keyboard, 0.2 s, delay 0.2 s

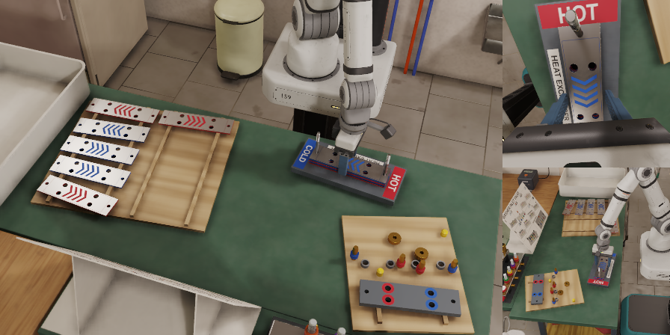R 241 1111 1047, 1 100 1, -43 1 -90, 63. Base. Camera 1156, 0 74 68, 100 0 0

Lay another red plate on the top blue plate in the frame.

> a25 r11 w11 q1
